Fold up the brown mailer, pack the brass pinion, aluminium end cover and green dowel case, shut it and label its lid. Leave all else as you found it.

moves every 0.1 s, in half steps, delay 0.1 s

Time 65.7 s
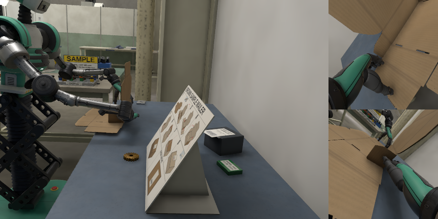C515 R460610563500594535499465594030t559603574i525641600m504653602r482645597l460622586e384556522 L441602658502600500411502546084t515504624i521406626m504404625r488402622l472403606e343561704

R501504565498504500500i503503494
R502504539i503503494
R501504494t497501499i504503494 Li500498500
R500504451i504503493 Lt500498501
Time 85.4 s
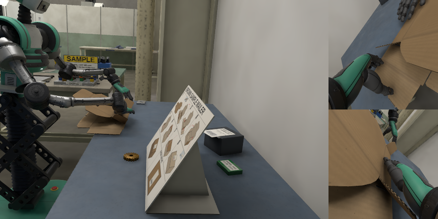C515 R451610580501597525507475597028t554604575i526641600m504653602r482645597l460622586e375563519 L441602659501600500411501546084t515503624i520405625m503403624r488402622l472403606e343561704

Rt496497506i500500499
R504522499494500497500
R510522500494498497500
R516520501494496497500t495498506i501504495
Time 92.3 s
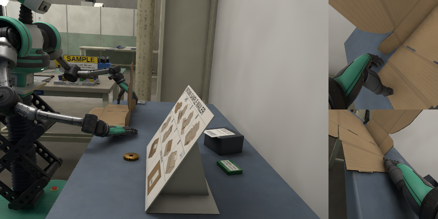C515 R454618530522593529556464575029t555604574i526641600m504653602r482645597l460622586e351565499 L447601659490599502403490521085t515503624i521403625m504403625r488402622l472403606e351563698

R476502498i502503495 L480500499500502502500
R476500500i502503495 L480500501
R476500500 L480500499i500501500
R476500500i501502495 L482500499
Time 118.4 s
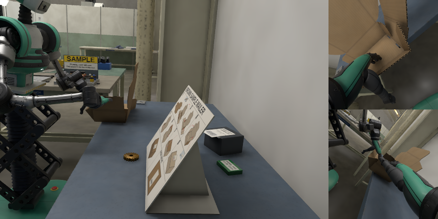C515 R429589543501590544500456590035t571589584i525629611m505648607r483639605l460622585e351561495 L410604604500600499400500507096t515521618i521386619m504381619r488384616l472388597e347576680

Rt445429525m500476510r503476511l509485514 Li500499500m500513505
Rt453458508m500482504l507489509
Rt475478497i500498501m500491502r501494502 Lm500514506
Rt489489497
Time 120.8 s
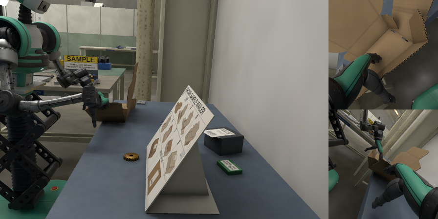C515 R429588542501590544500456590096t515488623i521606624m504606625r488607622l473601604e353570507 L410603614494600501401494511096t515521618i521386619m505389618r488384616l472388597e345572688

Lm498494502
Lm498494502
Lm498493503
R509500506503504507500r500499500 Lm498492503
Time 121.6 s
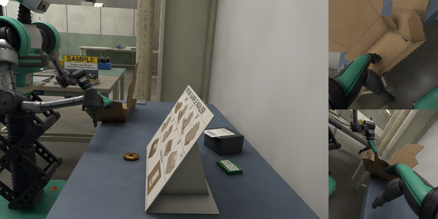C515 R431588545495586550514451586096t515488623i521606624m504606625r488606622l473601604e355570509 L410602614496600501401496511096t515521618i521386619m505388621r488384616l472388597e344572688

R531504519517522529500
R529506519516524527500 Lm497488500
R530506517516522527500
R528508517516522527500 Lm498491499
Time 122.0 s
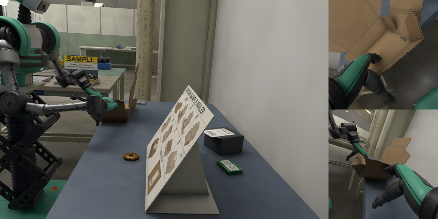C515 R436588549487578561537446576096t515488623i521605624m504606625r488606622l473601604e357571513 L410602614496600501401496511096t515521618i521386619m503383621r488384616l472388597e344572688

R528510517517522529500 Lm499495500
R526512516517522529500 Lm499501501
R524512514518522527500 Lm500504502
R524512514516524527500 Lm500506503
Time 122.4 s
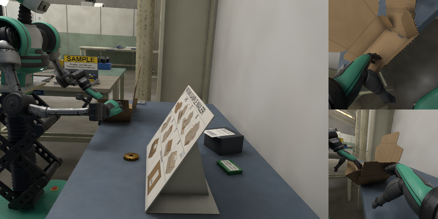C515 R441590553482565574560448561096t515488623i521605624m504606625r488606622l473601604e358573517 L410603614496600501401496511096t515521618i521385619m503375618r488384616l472388597e344572688

R522514514515522529500 Lm500509504
R522514514515522529500 Lm500510505
R520516513516522527500 Lm500512505
R518518515516524527500 L499526504i499500501m500514506
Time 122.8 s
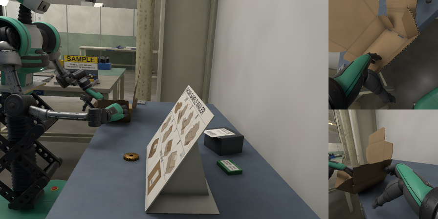C515 R444591556482555582576455547096t515488623i521605624m504606625r488606622l473601604e357575520 L410603614496600501401496511096t515521618i521386619m503376618r488384616l472388597e344572688

R518518515518522527500 Lm501515506
R518518515517522529500 Lm501516506
R516520515515522529500 Lm501518506
R514520514515522529500 Lm501519506
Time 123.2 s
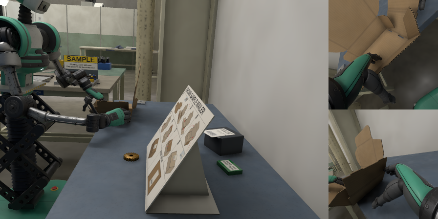C515 R447594559486541590590466529096t515488623i521606624m504606625r488606622l473601604e354577524 L411603614496600500401496511096t515521618i521386620m503377618r488384616l472388597e344572688

R512520514516522527500 Li500499499m501521507
R508516512513518520500e478508509 Lm501522507
R505508507506510511500 Lm501523507
Li500499499m501524507
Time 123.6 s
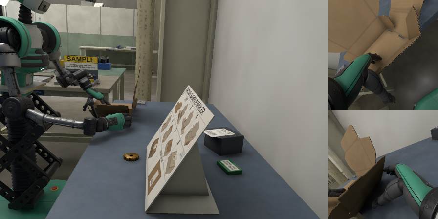C515 R449597561493530595597480514096t515488623i521606624m504606625r488606622l473601604e349579527 L411603614496600500401496511096t515521618i521386620m504379618r488384616l472388597e345572688

R504502501 Lm501525506
R504502501500500500500 Lm501525506
Lm501526506
Lm500527506
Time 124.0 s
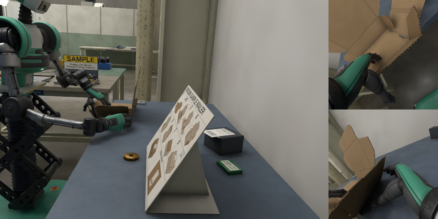C515 R449597561493530595597480514096t515488623i521606624m504606625r488606622l473601604e349579527 L411603614496600501401496511096t515521618i521386619m504380619r488384616l472388597e345572688

R506500501 Lm500527506
R531500507500494500500 Lm500528506
R556500515500488500500 Lt500498501i500502501m500518506r500502501l500501500
R554498531497486504500 L490528498501492516500t500496501m500507502
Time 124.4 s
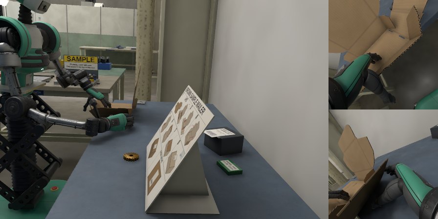C515 R453597562490530595597480516096t515488623i521606624m504606625r488606622l473601604e352578527 L412603614496600501401496511096t515521618i521386619m504381619r488384616l472388597e345572688

R533498544497488506500 L493526495501486516500t500486504i500506502m500508502r500504503l500503502
R518498552497490508500 L495524495503488519500t500473506i499513504m500512503r500503502
R516496551497490508500r500501500e525490506 L500520498503494521500t500470505i499516505m500514504
R510496548496490512500e520490501 L502518500502498523500t501470502i499519505m500515504r500502501e522500488
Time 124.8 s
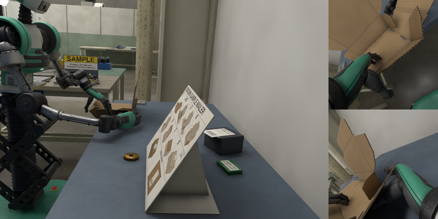C515 R459596572480531593595485526096t515487623i521606624m504606625r488606622l473601604e365573529 L412603613494600500400494504096t515497624i521388620m504382618r488388619l473394601e346574685

R503494543496490513500 L502518502502500523500m500514504
R493492539495492515500 L502520502504500523500t501489500i500517505r500501501l499498499
R488494535496494513500t502502501 L500520502504500523500t500496500i500515504m500509503r500501501
R482498523498498512500 L499522504502500523500t500496500i500515504m500509503l499499499
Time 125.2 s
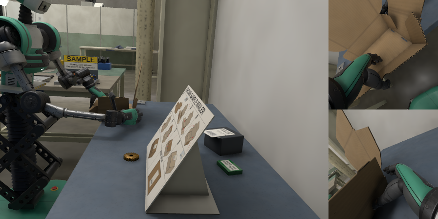C515 R458595580471531591595494532096t513487623i521606624m504606625r488607622l473601604e367572529 L414601613489599500401489504070t516478625i520395622m504390620r488390620l472393601e350573683

R477498514501502508500 L499524504502500523500t500502500i500512503m500506502
R474500508501504506500t504501501 L500524502504500523500t500502501i500525504m500518504r500503501l500502501
R476498508499506504500t503502501r500498500l499503499 L500526502504500523500t500496499i500526502m500520503r500506501l500503502
R483500507499504504500t503501500i500499500m500499500 L500528502504500523500t500501500i500520503m500515503r500507501l500504503
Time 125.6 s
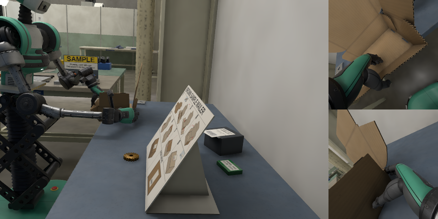C515 R453594581471530591595499530096t514489623i521606624m504606625r488607622l473602604e361575529 L416600613484599500401484504062t516479625i520402624m504403623r488393621l472395601e352573682

R487500508499504504500t502501500r500498500l499501500 L497530504504500523500t500508500i501515502m500511502r500514501l500511506
R491500507t502506502i500496502m500498501r500495500l500497502 L495530503504500523500t499521500i501505501m500498501r500510501l500508504
R495500507t502509503i500495502m500497501 L497532504504500523500t499511500i501513501m500505501r500514501l500512505
R497502508t503505502i500496502m500498500 L497532504504500525500t499511499i501508501m500499500r500505500l500505502
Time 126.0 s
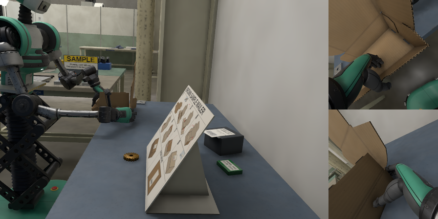C515 R451594582472530591596500529096t512492624i521606624m504605626r488603622l472601604e359576529 L417600613480598500402480504068t515491625i520405624m504411625r488405622l472404607e354573680

Rt503506502i500494502m500496500r500495500l500496502 L497532504504502523500t500503499i501509501r500504499l501504502
Rt503503501i500496501 L495534503504502523500i501508502
Ri500497501m500499500 L495534503504500523500m500499500r500501500l501503501
Rt503502501 L495534503506500523500t501487500i501510501m500503500r500506500l500507501
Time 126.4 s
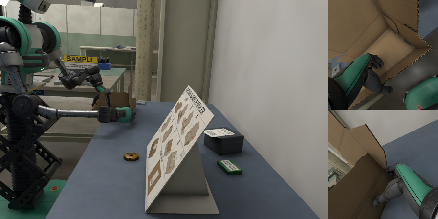C515 R451594582472530591596500530095t512492624i521603625m504601626r488597622l472597606e359576528 L419599613474597500403474504071t515497624i520411625m504412625r488411621l473410609e357572678

Rt503502501 L495536503506502523500t501473499i500514501m500507500r500507500l500505500
L495538503504502523500t503459494i500521499m500511499l499503499
Rt503501501 L493538503505502521500t503461490i500523498m500510498
Ri500499501 L491536503505502521500i500525497m500512498r500502500l499500498
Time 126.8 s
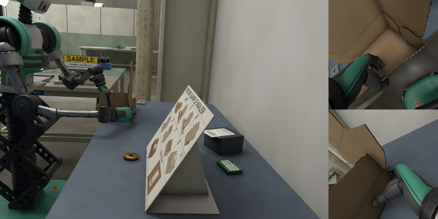C515 R451594582472530591596501530096t512490624i521602626m504601626r488597622l472597606e359576529 L420600613468595500405468504023t517465621i520429624m504424623r488418621l473417610e360572676

L496530501505500519500t501486494m500511499r500504501l499501499
L502528502501498516500t500495499i500502500m500505501l500503500
L502528502500498514500t499511503i500488503m500496502l500502500
Rt503502501 Lt498520504i501481503m500489502r500499502
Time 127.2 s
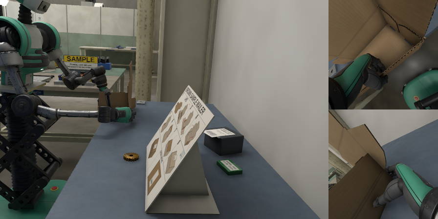C515 R451594582472530591596500530096t512490624i521602626m504601626r488597622l472597606e359576529 L421601613464593503407463504013t517465621i520440622m504434623r488423619l472419609e361572674

Lt498521503i501483502m500486503
L493524503t499518502i501480503m500484504r499495503l500499500
Lt500511501i501479503m499483504
Lt500506500i501477503m499481504
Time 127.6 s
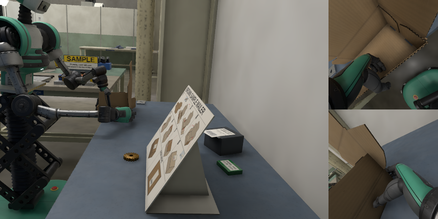C515 R451594582472530591596500529096t512490624i521602626m504601626r488597622l472597606e359576529 L421601613462593503408462504042t515489625i521434623m504431623r488424620l472419609e362571674

Lt500502500i501475502m499480504r499494503
Lt500499500i501473502m499479504
Lt500497500i501471501m499478504r499494503
Lt500496500i501470501m499478504
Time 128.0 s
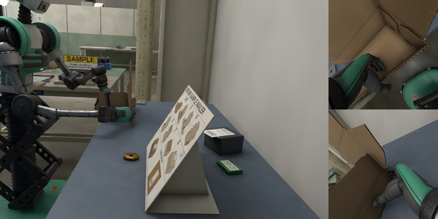C515 R450594582472530591596500529096t512491624i521602625m504601626r488597622l472597606e359576529 L420600613462593502407462504047t515491625i521430624m504427624r487422622l472419609e362571674

L499532504501500508500t500498499i501481502m500486503r500498501l500502500
L503534505500500510500t501488499i500498501m500498501r500506500l500508500
L505534505500498512500t502476496i500508499m500503500r500508500l500509500
L506534503500498512500t503462491i500514497m500506499r500507500
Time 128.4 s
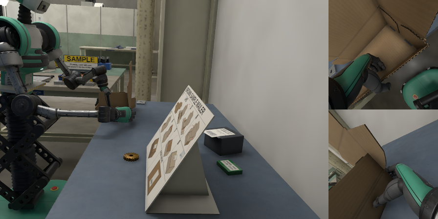C515 R450594582472530591596500530096t512491624i521602625m504601626r488597622l472597606e359576529 L421600613462592502408461504039t515485624i521433624m504429623r487426622l472424609e363571674

L503530505502500512500t503465489i499513497m500504500
Ri500501500 L501528504502500512500t502475492i499513497m500506501r500500501l500502500
L508528503t501486497i500503500m500502502r500504501l500507500
L510528504t500496500i501495502m500499502
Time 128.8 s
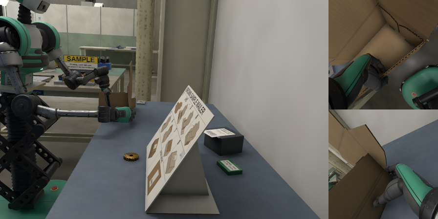C515 R450594582472530591596500530096t511492624i520603625m504601626r488597622l472597606e359576529 L421601613458591503410458504008t516467621i520449620m504439622r488434621l472430609e364571672

Lt500502501i501490503m500495502
L507526505501498508500t500504502i500491503m500493503
Lt500504502i500493502
Lt500502501m500491503
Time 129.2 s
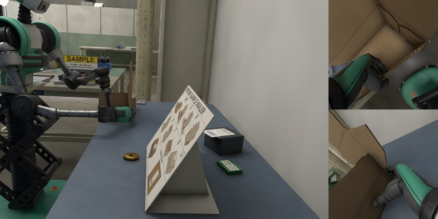C515 R450594582472530591596500530096t511492624i520603625m504601626r488597622l472597606e359576529 L422601613458590502410457504020t515476623i521442622m504441622r488437621l472435609e364571672

L503522505t500501501i500492502
L503518507500498502500t500500501i500492503
R502504502498508500500r500501500l500501500 L503514507500498500500m500490504
R501502496494520499500t503500500m500502499r500503500l500503499 Li500491503
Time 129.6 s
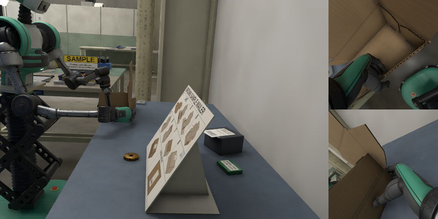C515 R450594582472530591596500529096t512491624i521603625m504601626r488597622l472597606e359576529 L422601613458591502409458504026t515482624i521442623m504440622r488438621l472435609e364571672

R498500488488530496500t503499500i500501500m500503500r500506500l500505498 L503514505t500498500
R496498485487534494500t503498500m500503500r500507500l500506497
R496498485487532492500t503506501i500496500m500495500r500495500l500497502 Lt500499500
R498498489489524492500i500491501m500491500r500496500
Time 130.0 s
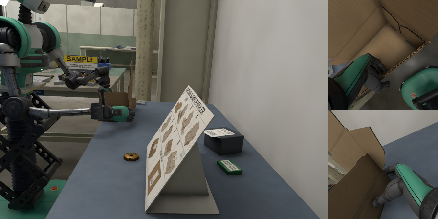C515 R450593579493538592600498509096t513491624i521601626m504603626r488602622l472601604e347580527 L422601613458591502409458503026t515482624i521441623m504439622r488437622l472435609e364571673

R497498493491516492500i500492500m500496500r500496500l500497502
R496498497495510491500t502507501i501506499m500495500r500496500l500498501
R496498501495506491500
R495498503497504491500t501506501i500501500m500499500
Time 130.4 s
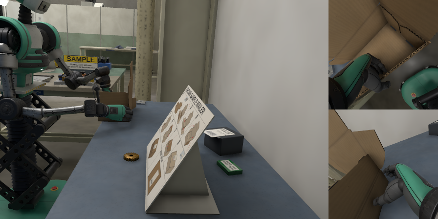C515 R450593578502542591600493501088t514495624i521602625m504595625r488595622l472596607e342581527 L423601613458591502409458503027t515482624i521441623m504439622r488437622l472435609e364571673

R495498503497502491500t502524501i499486502m500495500l500499500
R495500503497502491500t504542498i499475503m500490500
R497500504495504491500t504549493i500474500m500487499
R497498504497504491500t502487499i501505498m500503500 Lm500491503
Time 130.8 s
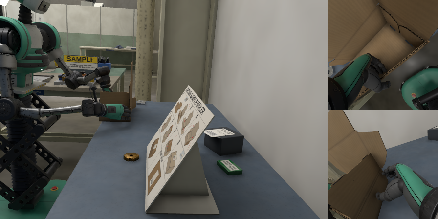C515 R449592577506544589599487500037t515531624i520581628m504586625r488594622l473592608e339581527 L423601613458591501409458503027t515482624i521441623m504439622r488437622l472435609e364571673

R493498505494502487500t500472501i501508497m500503500r500495500l500499500
R493492505489502478500t499470502i501511498
R491490507485504469500t502484499i500502499
R491488507482504464500t503491499
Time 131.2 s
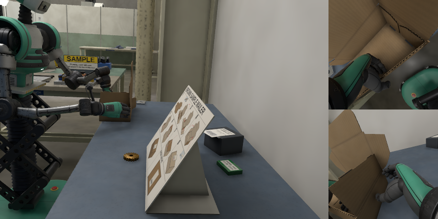C515 R447591578512548587597477500066t512508625i521590625m504589625r488590622l473588610e337581528 L423601613458591501409458503027t515482624i521441623m504439622r488437622l472435609e364571673

R491490507482504464500t504492499i500499500e469498489
R491490507482504464500t504494499e473496477
R489492506482504464500t505496500
R487492508482504464500t504498500i501499501
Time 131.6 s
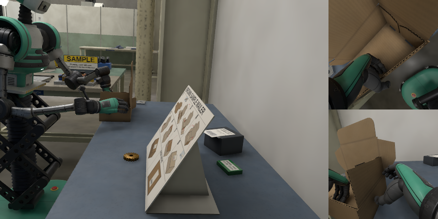C515 R446588578529554579587451502074t514501623i520589625m504589625r488589622l474587610e330581525 L423601613458591501409458503027t515482624i521441623m504439622r488436622l472435609e364571673

R486492510482504464500t502503501i501497501r500499500l499503499
R486492510482504464500t501517501i500491501m500496500
R488494510481498466500t502531498i500484499m500492499
R492496511485488469500t503540494i500479498m500490499
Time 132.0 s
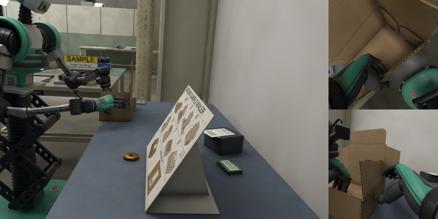C515 R443586578543555571573432508056t514514625i520583626m504585625r488589622l473587610e324581527 L423601613458591501409458503027t515482624i521441623m504439623r488436622l472435609e364571673

R496498513487478471500t503527495i501486499
R495498515486472473500t502504499i501497500m500499500
R493498515486470475500t501487503i501505501m500503501
R491498517486470475500t502481504i501508501m500505501
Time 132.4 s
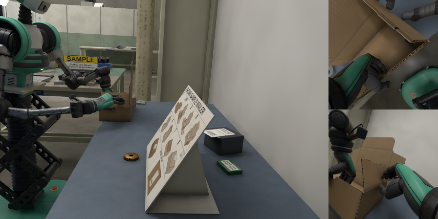C515 R442585580543554572559423523026t513536621i520573625m504580624r488589622l473588610e327581528 L423601613458591502409458503027t515482624i520441623m504439622r488436622l472435609e364571673

R489500516486470473500t503482503i501508500m500505500
R489502514484472473500t504486502i501506500
R492504513484470477500m500502500r500499500l499502499
R496504513482468485500t503495500i501501500r500498500l499503499
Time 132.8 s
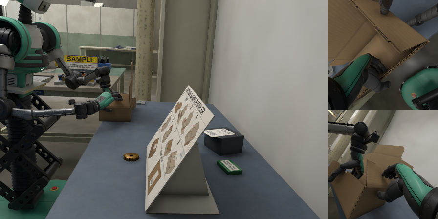C515 R439584582539554575539417540054t512515624i520583625m504585625r488589622l473588610e332581526 L423601613458591501409458503027t515482624i520441623m504439622r488436622l472435609e364571673

R498506512481466493500t503496500i501500500m500499500r500497500l499501500
R498508510478464496500t503496500i501500500m500499500l500498500
R498508510478464498500l500499500
R499506508478464498500t503498500i501499500l500500499
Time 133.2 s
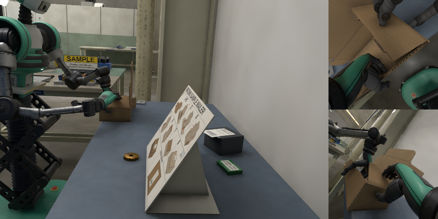C515 R438585584525562575522421557060t514510624i520585625m504585625r488586622l473586610e342579521 L423601613458591501409458503027t515482624i520441623m504439622r488436622l472435609e364571673

R499506508480466499500i502499500
R497506506478466498500i502498500
R499506506478470498500t500503500i501498500r500496500l500498500
R501504506475478502500t500509500i500496500m500498500r500494500l500495500
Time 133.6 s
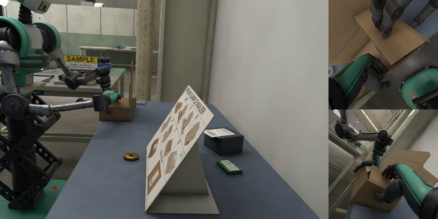C515 R436586585508572569505430571062t516509624i522585625m504585625r488586622l473587609e353575518 L423601613458591501409458503027t515482624i520441623m504439622r488436622l472435609e364571673

R503504509473486504500t500510500i499495500m500497500r500498500l500499500
R501504508471488503500r500496500l500496500
R501504508471488503500i500496500m500496500r500497500l500496500
R501506508473488504500t500506500r500496500
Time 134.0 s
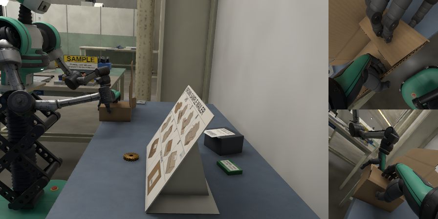C515 R436588586500583556498444583054t515514624i521582625m503583625r488580622l473582609e361571515 L423601613458591501409458503027t515482624i520441623m504439622r488436622l472435609e364571673

R501506508477490504500t500507499i500497500m501496500r500497500l500497500
R501504504486494502500i500497500r500497500l500498500
Rl500498500
R502502502t500504500i500499500
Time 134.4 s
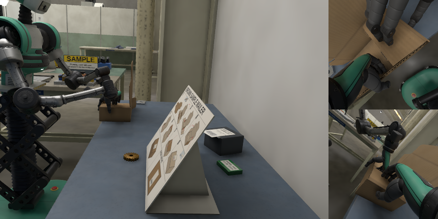C515 R436588586496590544494456589050t515516624i521579625m504581625r488576622l473578609e367568515 L423601613458591501409458503027t515482624i520441623m504439622r488436622l472435609e364571673

Rt500502500m500498500
Ri500501500
R503504505490500500500t500501500m500499500r500501500l500501500
R505506509476498500500t500499500i500502500m500500501r500504500l500504500
R508508512466496498500t500497500i500502500m500501500r500506500l500506500
R508508513464496496500t500501500i500498500m500501500r500498500l500498500
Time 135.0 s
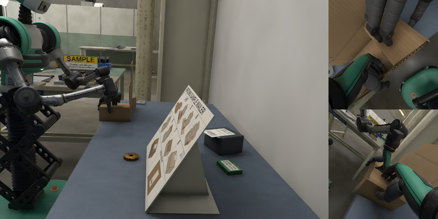C515 R436589587496592538493462592051t515514624i521580625m504580625r488577622l472579609e368567515 L423601613458591501409458503028t515482624i520441623m504439623r488436622l472435609e364571673

R508510512464498496500t500501500i500495500r500495500l500495500
R508510512466498498500t500501500
R514522502466496498500t500509499i500497500m500499500r500499500l501500500
R519536493470496497500i500499500l500501500
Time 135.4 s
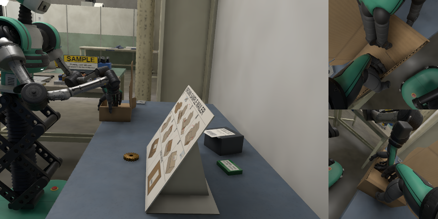C515 R437590588498599515490485598052t515513624i521578625m504581625r488575622l472576609e375563516 L423601613458591501409458503028t515482624i520440623m504438623r488436622l472435609e364571673

R520538489478496496500t500509499i500499500m500498500
R518528491i500496500m500497500r500499500l500499500
R515518492498500500500t500504500m500497500r500498500l500498500
R513516492t500503500m500497500l500497500
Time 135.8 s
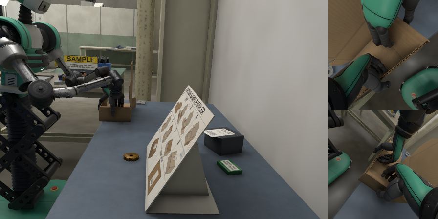C515 R440596586499600500487500599042t516521623i521578625m504580625r488575622l472577609e378561519 L423601613458591501409458503028t515482624i521440623m504439623r488436622l472435609e364571673

R511514494504500488500t500504500i499496500m500497500r500497500l500497500
R509510493508502475500i499496500
R505508493512502467500t500503500i499495499m500498500r500497500l500498500
R505506493512502465500t500503500i500495499m500498500r500497500l500497500
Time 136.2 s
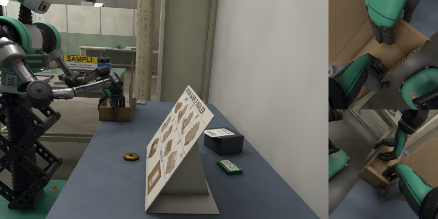C515 R442599585510599503488498599035t516525623i521575626m504576625r488572622l473574609e374563515 L423601613458591501409458503028t515482624i521440623m504438623r488436622l472435609e364571673

R505508495512502465500i500495499m500498500
R507508495512502465500t500502500i500495500m500498500l500498500
R505508495508502475500t500503500i500494500m500498500r500498500l500498500
Rt500504499m500497500
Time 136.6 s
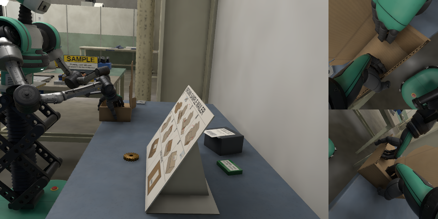C515 R443600584533594511489492599030t516528624i521572625m504573625r488569622l472571609e365566510 L423601613458591501409458503028t515482624i521440623m504438623r488436622l472435609e364571673

Rt500506499i500493499m500497500r500498500l500498500
R504502501500500500500t500507499i500493499m500496500r500498500l500497500
Rt500507498i500492498r500498500
Rt500508498i499492499m500496500r500497500l500497500
